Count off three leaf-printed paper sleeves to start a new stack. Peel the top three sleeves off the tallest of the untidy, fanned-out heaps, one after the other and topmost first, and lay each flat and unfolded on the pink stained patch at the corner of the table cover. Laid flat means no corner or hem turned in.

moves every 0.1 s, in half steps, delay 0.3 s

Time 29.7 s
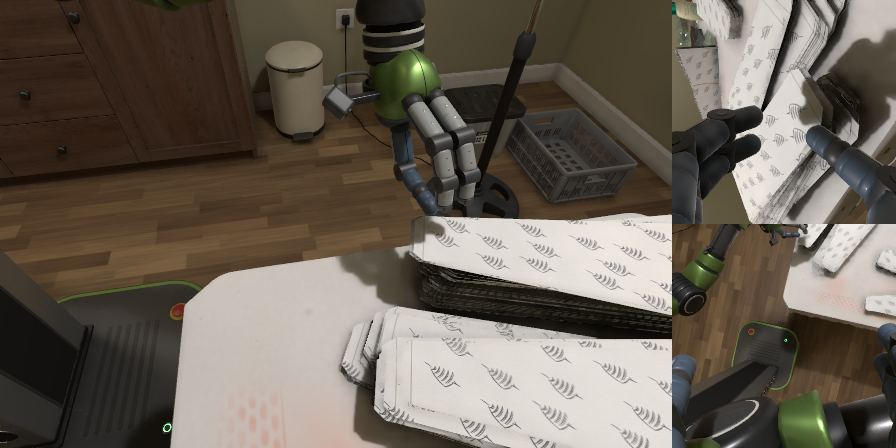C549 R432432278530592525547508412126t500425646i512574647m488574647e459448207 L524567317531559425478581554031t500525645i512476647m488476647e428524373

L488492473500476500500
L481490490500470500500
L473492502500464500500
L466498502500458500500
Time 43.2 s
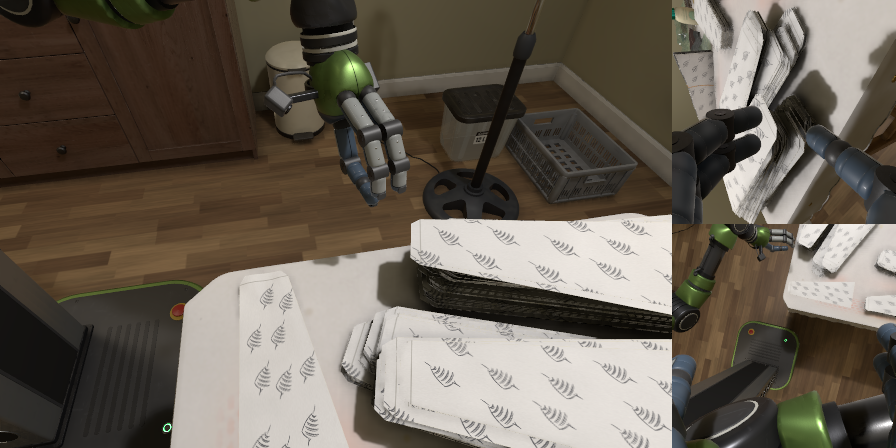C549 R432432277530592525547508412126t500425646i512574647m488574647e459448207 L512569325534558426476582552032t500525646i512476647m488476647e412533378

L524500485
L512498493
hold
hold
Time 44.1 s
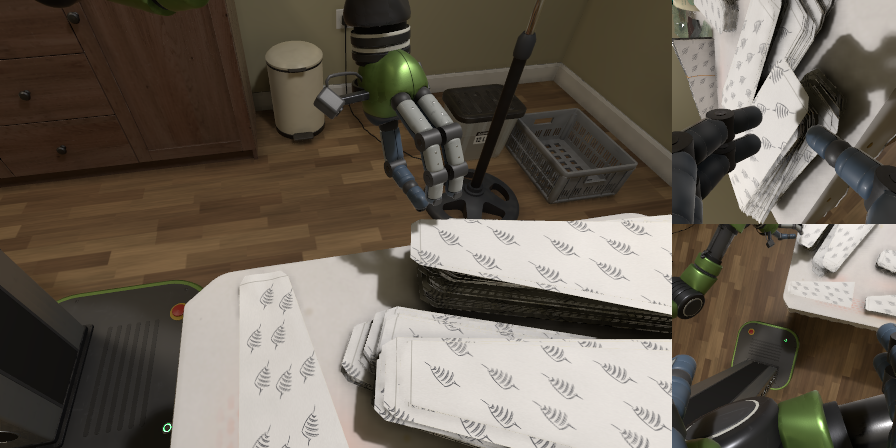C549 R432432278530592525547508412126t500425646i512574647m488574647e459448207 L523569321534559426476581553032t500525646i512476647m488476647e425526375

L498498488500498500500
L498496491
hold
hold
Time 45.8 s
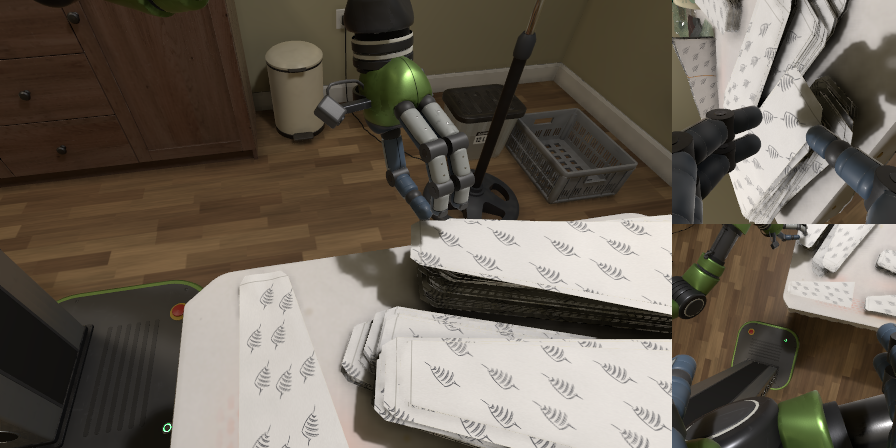C549 R432432277530592525547508412126t500425646i512574647m488574647e459448207 L523568317535559427475581553032t500525646i512476647m488476647e425526373

L498494481499494498500
L497496471500488500500
L495498460500482500500
L496498457500478500500
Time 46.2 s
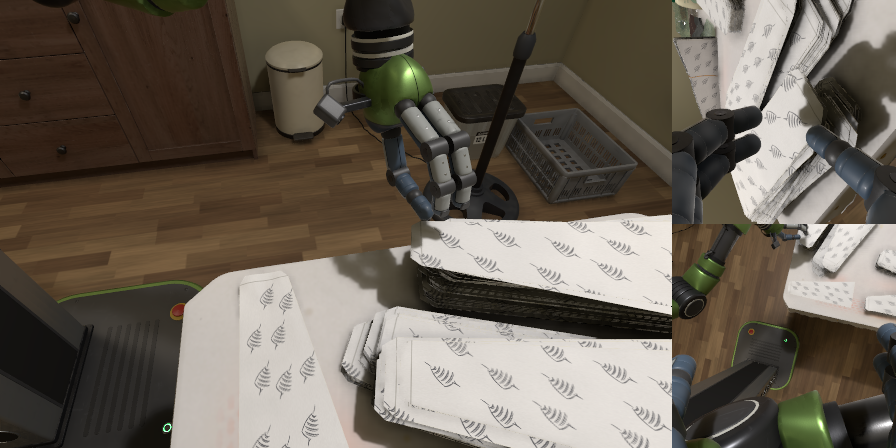C549 R432432277530592525547508412126t500425646i512574647m488574647e459448207 L523567316535558427474581553032t500525646i512476647m488476647e425526373

L492496462500474500500
L488492476500472500500
L481490490500468500500
L473492499500462500500
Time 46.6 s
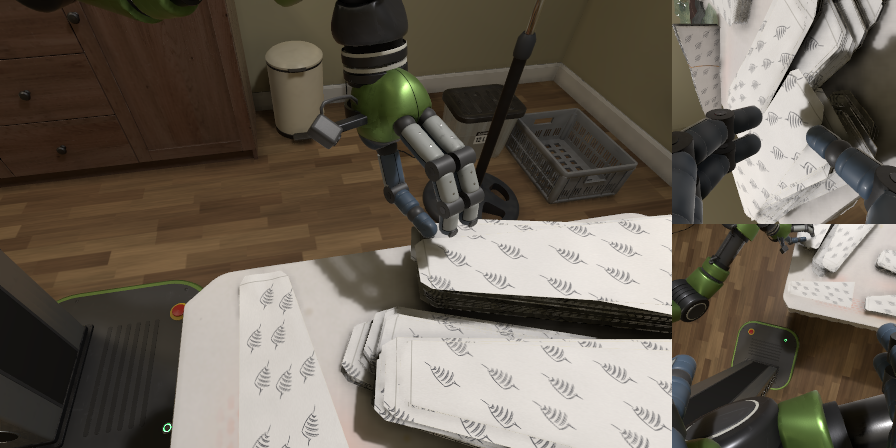C549 R432432277530592525547508412126t500425646i512574647m488574647e459448207 L523567310543559431469581550032t500525646i512476647m488476647e424526370

L466498499500456500500
L463502496500454500500
L462506492501454502500
L466508489501454502500
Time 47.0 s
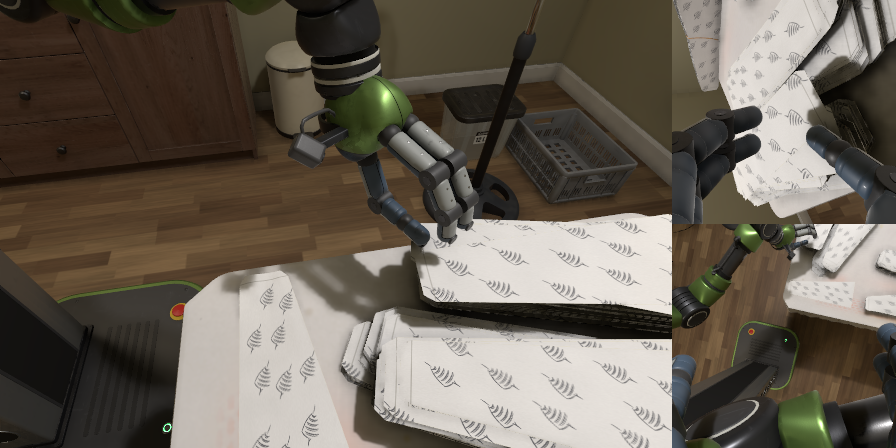C549 R432432277530592525547508412126t500425646i512574647m488574647e459448207 L520566308556559441459581543032t500525646i512476647m488476647e419528369

L470508488500452500500
L476510489500452500500
L481510490499452498500
L487510487500454497500
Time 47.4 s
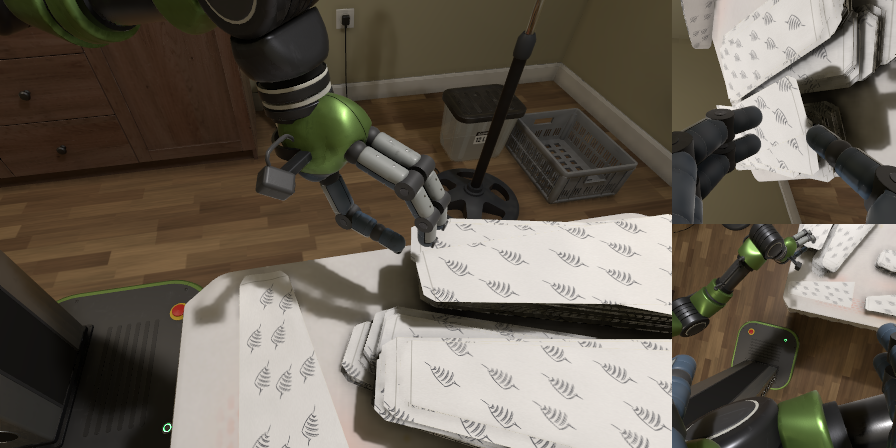C549 R432432277530592525547508412126t500425646i512574647m488574647e459448207 L515567306569560459448580530032t500525646i512476647m488476647e412531368

L493512488499454496500
L497512487499458496500
L497510490499464496500
L499506493500474497500
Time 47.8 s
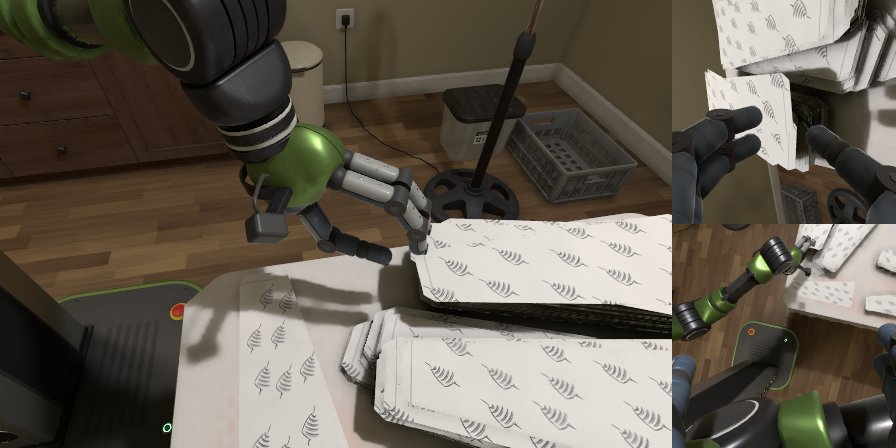C549 R432432277530592525547508412126t500425646i512574647m488574647e459448207 L512570305578559480443581515032t500525646i512476647m488476647e409531365

L497502497499484498500
hold
hold
hold
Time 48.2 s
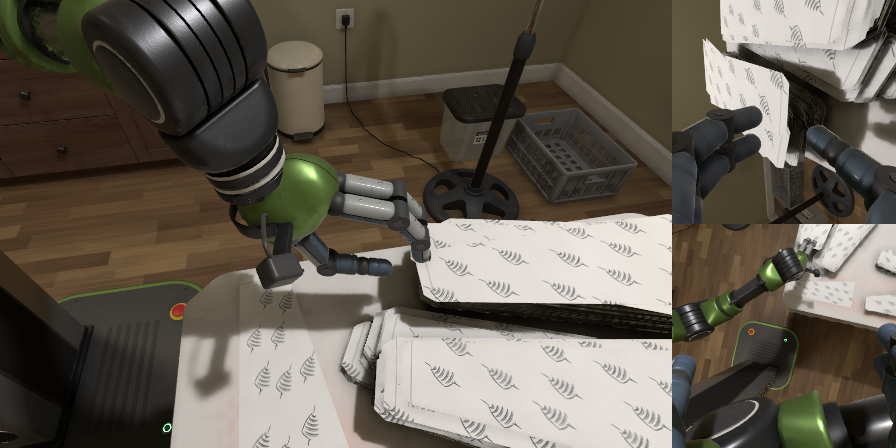C549 R432432277530592525547508412126t500425646i512574647m488574647e459448207 L512571303582557496443582503032t500525646i512476647m488476647e410530361

hold
L507504489t500495500i500505500m500506500
L515510477500500497500
L523514468t500495500i500505500
L526512471500500497500t500497499i500502499m500503499
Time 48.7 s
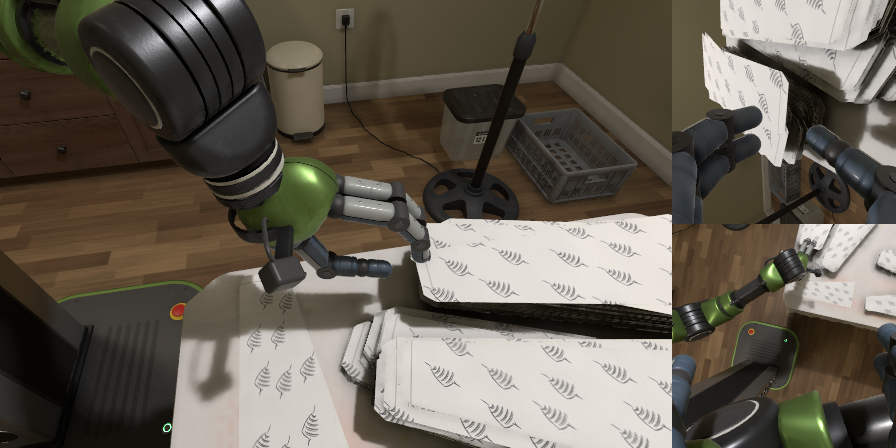C549 R432432277530592525547508412126t500425646i512574647m488574647e459447207 L512572303582557498443582501032t500525646i512476647m488476647e410530360

L528506480t500497499i500502499m500502499
L526502491t500499500i500501500m500501500
L529498497
L526498500
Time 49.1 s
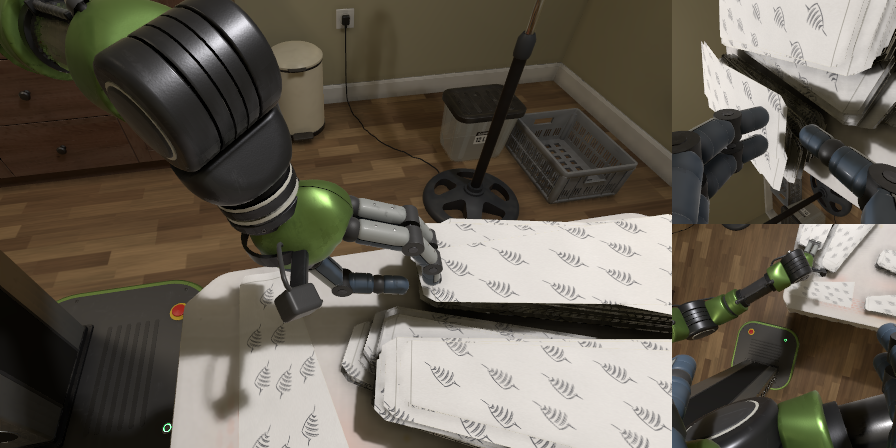C549 R432432277530592525547508412126t500425646i512574647m488574647e459448207 L516574299583556498444583501021t500520645i512481646m488482647e414527356

hold
L507498502
hold
hold
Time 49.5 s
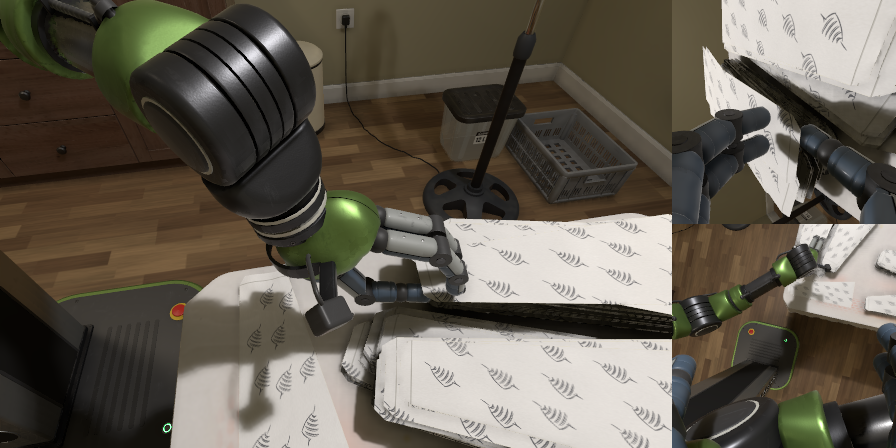C549 R432432277530592525547508412126t500425646i512574647m488574647e459447207 L521574297583556498444583501020t500519645i512482646m488482647e418524354

hold
L498496501499500496500t500495500i500504500m500505500
L496492501499500493500
L496492501501500492500t500495500i500504500m500506500
L493490501501500492500t500495500i500504500m500506500
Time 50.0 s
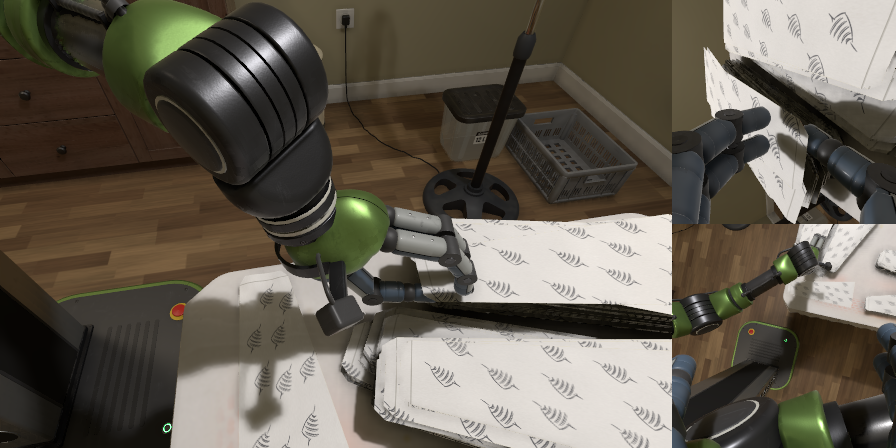C549 R432432277530592525547508412126t500425646i512574647m488574647e459447207 L522574297583556498444583501020t500519645i512482646m488482647e419523354

L493492501501500492500t500495500i500504500m500506500
L493490501498500491500t500495500i500504500m500506500
L496490501498500491500t500495500i500505500m500506500
L494490502500500490500t500495500i500505500m500506499
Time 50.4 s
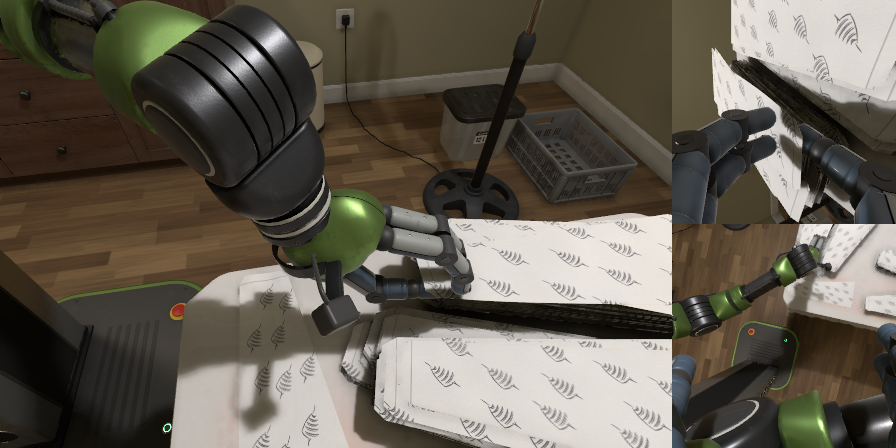C549 R432432277530592525547508412126t500425646i512574647m488574647e459447207 L522573297585553498447585501009t500513645i512486646m488488647e418524354

L494490502500500490500t500495500i500505500m500506499
L494490502500500490500t500495500i500505500
L496490501498500491500t500494500i500505500
L494488502501500492500t500498499i500506499m500505499
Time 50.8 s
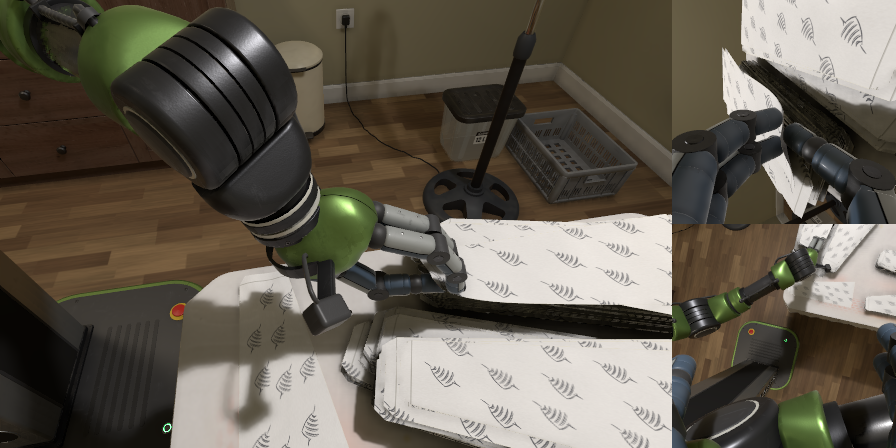C549 R432432277530592525547508412126t500425646i512574647m488574647e459447207 L521572297588548498452588501000t500508646i512491647m488495647e415526355

L494474502501500492500i500507499
L491458502500500490500t500493497i500504498m500506498
L486440501500500487500i500503498
L481424502499502486500
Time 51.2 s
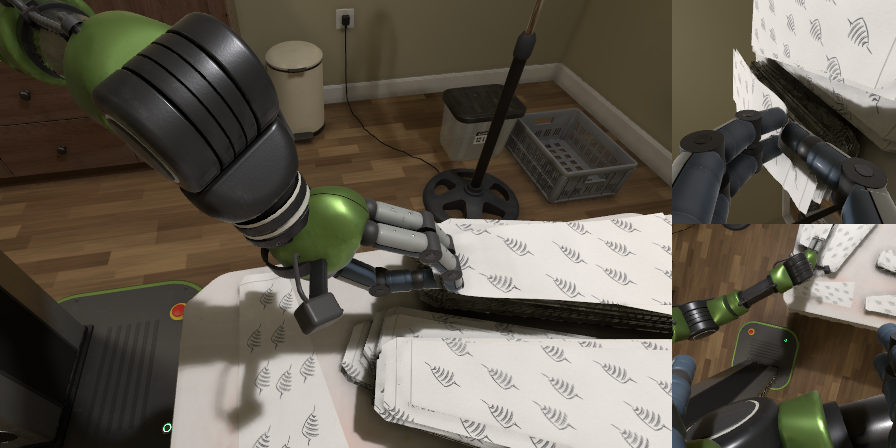C549 R432432277530592525547508412126t500425646i512574647m488574647e459447207 L521570297590544498456590501000t500506647i512493648m488495648e413527356

L474406503500506487500
L465394505498512488500
L460386505500516490500
L457390504500518490500
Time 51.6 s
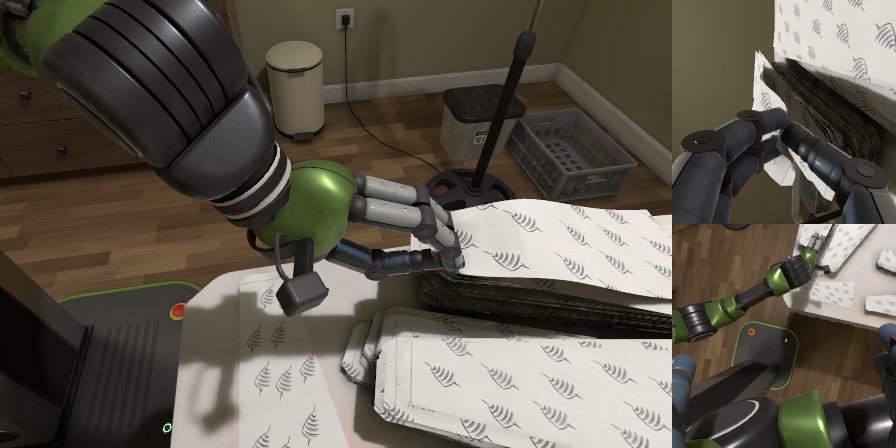C549 R432432277530592525547508412126t500425646i512574647m488574647e459448207 L519561297593537497463593501000t500506647i512494647m488495648e410529358

L463406505500514490500
L471428503499510493500
L483456501499506496500
L491478502
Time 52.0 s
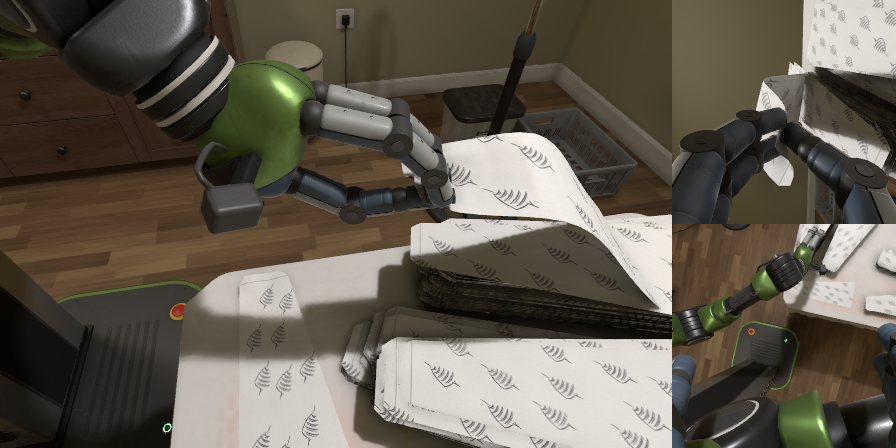C549 R432432277530592525547508412126t500425646i512574647m488574647e459448207 L513543298594532489468595503000t500506647i512493647m488495648e406531361

hold
hold
hold
hold
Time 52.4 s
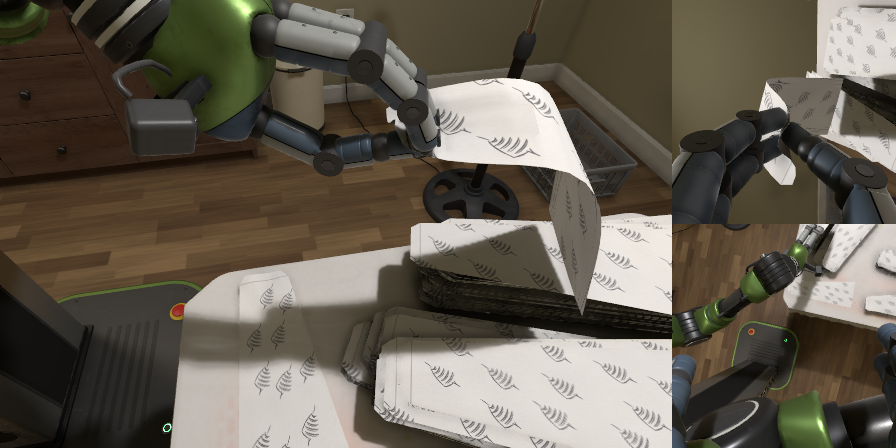C549 R432432277530592525547508412126t500425646i512574647m488574647e459448207 L509533298594529484471596505000t500506647i512493647m488495648e404532362

hold
hold
hold
hold
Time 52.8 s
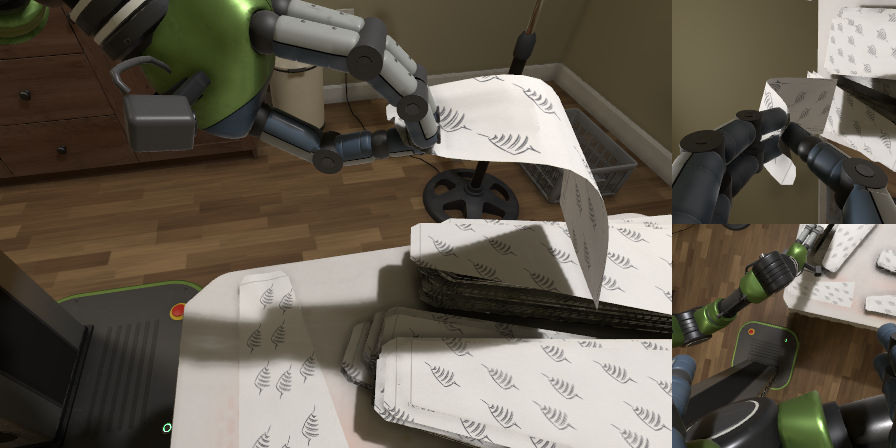C549 R432432277530592525547508412126t500425646i512574647m488574647e459448207 L509533298594529484471596504000t500506647i512493647m488495648e404532362

hold
hold
hold
hold
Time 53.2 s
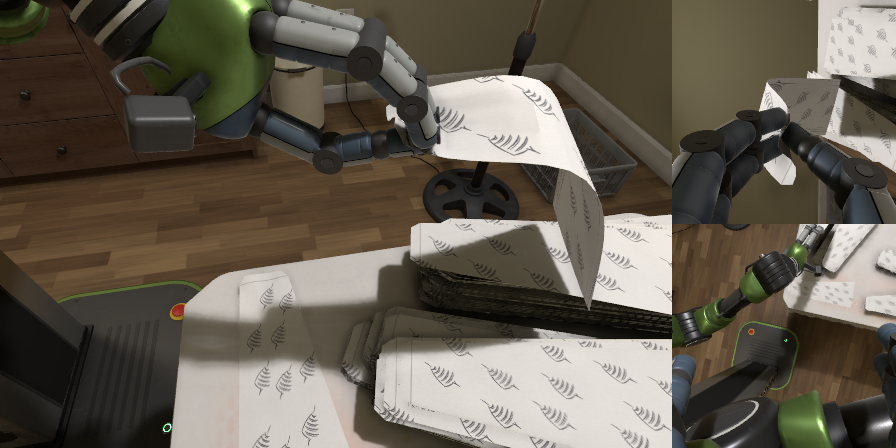C549 R432432277530592525547508412126t500425646i512574647m488574647e459448207 L509533298594529484471596504000t500506647i512493647m488495648e404532362

hold
hold
hold
hold
